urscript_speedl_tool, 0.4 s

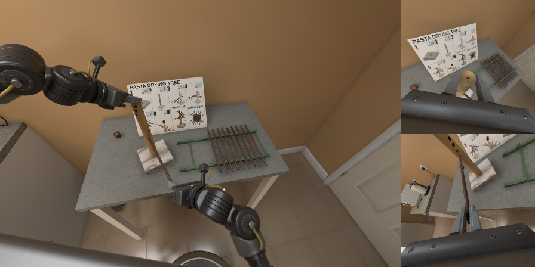R -99 556 255, -69 51 52, 72 54 43, 9. L -242 353 486, 41 64 65, 85 0 -53, 35. Base. Head 8 48. Camera 746, 0 74 67, 100 0 0

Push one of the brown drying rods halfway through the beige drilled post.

speedl(in_tool([0.086, 0.001, 0.115, 0.00, 0.00, 0.00]), a=5) # right
rq_move(255) # right
speedl(in_tool([0.000, 0.000, 0.000, 0.00, 0.00, 0.00]), a=5) # left
rq_move(255) # left
set_base([0.000, 0.000, 0.000])
set_head([0.00, 0.00])
